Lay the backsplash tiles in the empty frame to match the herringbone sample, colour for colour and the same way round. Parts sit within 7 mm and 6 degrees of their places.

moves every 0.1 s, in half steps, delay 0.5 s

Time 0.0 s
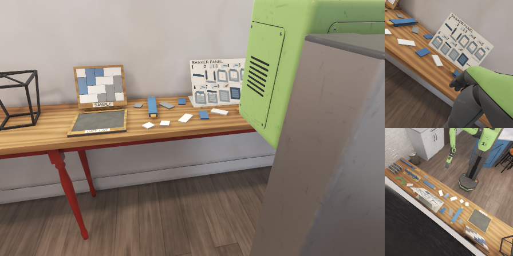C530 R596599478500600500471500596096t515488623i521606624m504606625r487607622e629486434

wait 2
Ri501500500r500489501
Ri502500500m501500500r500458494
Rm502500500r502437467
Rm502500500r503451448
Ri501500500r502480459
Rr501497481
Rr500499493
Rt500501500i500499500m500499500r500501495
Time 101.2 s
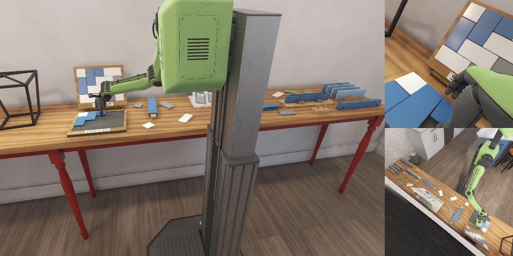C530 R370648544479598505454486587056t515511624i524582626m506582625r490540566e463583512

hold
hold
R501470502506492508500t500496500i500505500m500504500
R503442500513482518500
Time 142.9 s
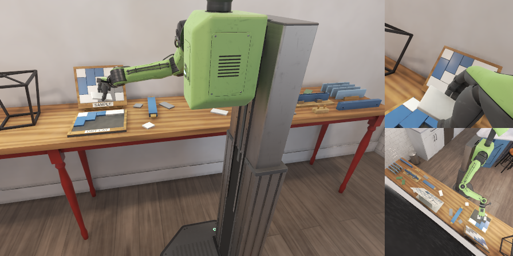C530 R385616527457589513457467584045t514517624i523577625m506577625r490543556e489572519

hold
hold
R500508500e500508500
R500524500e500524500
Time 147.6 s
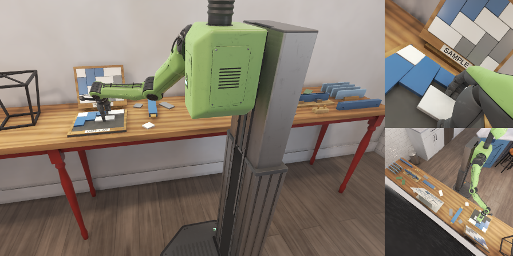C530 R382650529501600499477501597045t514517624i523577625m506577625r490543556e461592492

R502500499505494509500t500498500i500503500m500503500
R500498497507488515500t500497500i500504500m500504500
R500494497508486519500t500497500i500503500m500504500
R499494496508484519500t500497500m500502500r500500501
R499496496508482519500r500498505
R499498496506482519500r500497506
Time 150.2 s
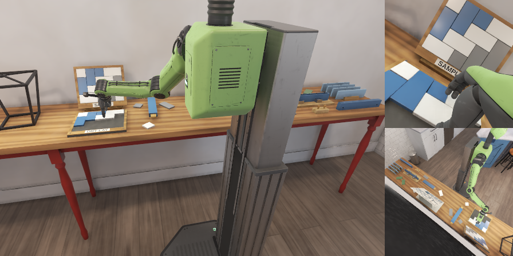C530 R381644533489599506473491596056t515511624i523582626m506582625r490540566e468593498

R512448474510478521500
R512450474510476518500
R513454476509476513500
R509472482505486509500
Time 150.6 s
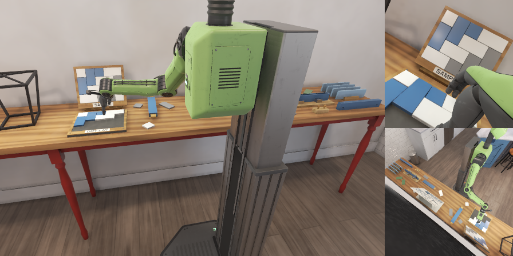C530 R384635529475596512468480593063t515508624i523586626m506586625r490540566e480591507

hold
R499502498500500500500
hold
R500500500
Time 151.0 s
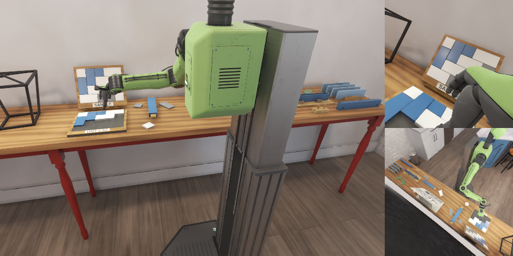C530 R386623524459590514457468584063t515508624i523586626m506586625r490540566e489581518

hold
B498500504
B492500515
B487500525
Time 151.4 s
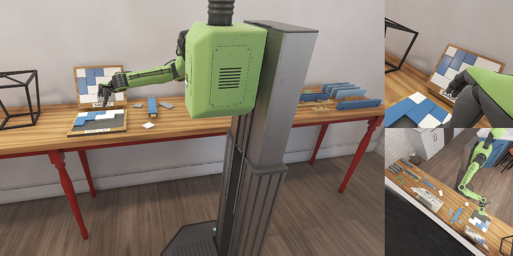C530 R387621523457589513454466582063t515508624i523586626m506586625r490540566e490579520

R502498499 B487500525
B493500514
B494500504
R497504500 B489500499
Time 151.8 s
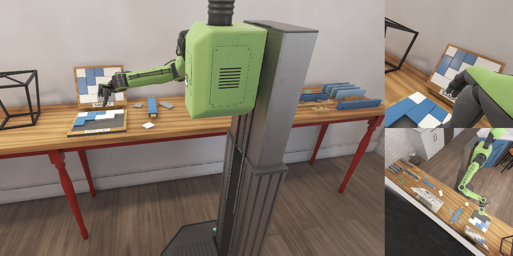C530 R386621522457589513454466582063t515508624i523586626m506586625r490540566e489579519

R501500502 B479500499
B471500500
B464500501
B457500502
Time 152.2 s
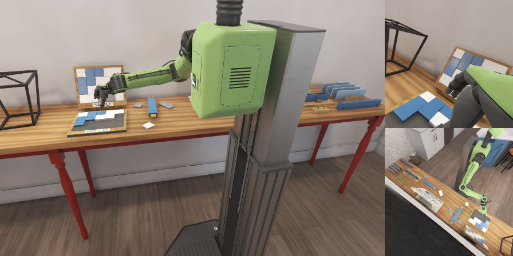C530 R385620514456589510449466579063t515508624i523586626m506586625r490540566e488579518

B451500502
B445500503
B440500502
B436500502
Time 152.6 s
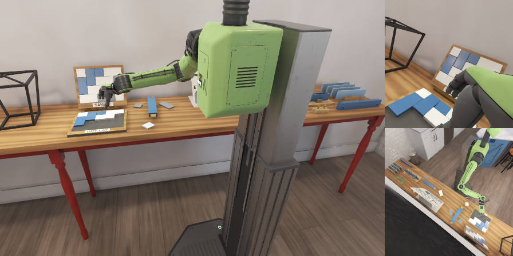C530 R394621518456589510450466579063t515508624i523586626m506586625r490540566e499579521

B433500502
B430500502
B428500501
B428500501
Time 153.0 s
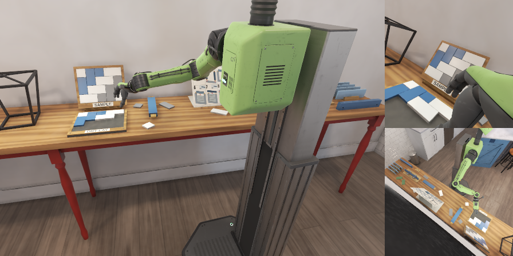C530 R414621524456589510449466579063t515508624i523586626m506586625r490540566e521579528

B428500501
B429499502
B430499502
B433500500
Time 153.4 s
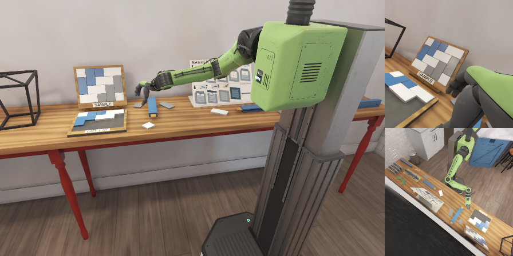C530 R442621532456589510449466579063t515508624i523586626m506586625r490540566e549579537

B437500498
B441500500
B446500501
B452500501
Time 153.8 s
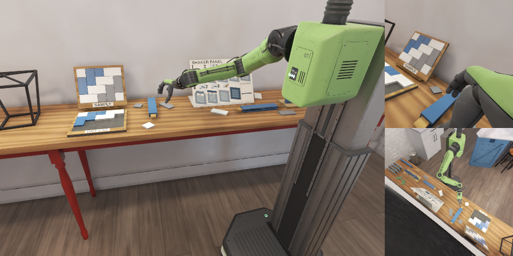C530 R471621540456589510448466579063t515508624i523586626m506586625r490540566e577579545

B459500501
B466500501
B473500500
B480500500
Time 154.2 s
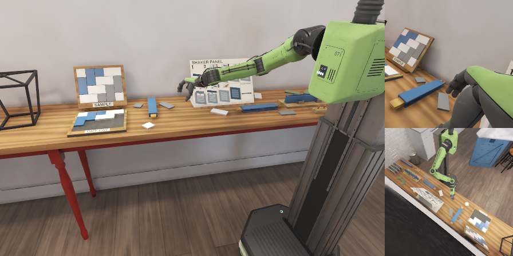C530 R497621548456589510449466579063t515508624i523586626m506586625r490540566e602579553

B488500500
B495500498
B493500486
B484500468
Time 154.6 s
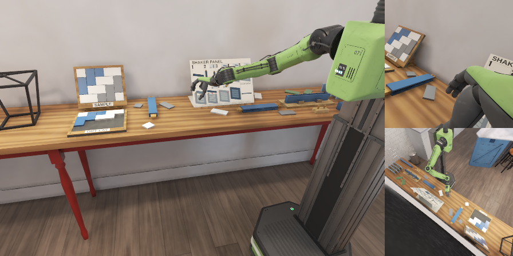C530 R513621553456589510448466579063t515508624i523586626m506586625r490540566e616579558

R505500503 B475501450
R514496507 B469501441
B467502439
B470501445
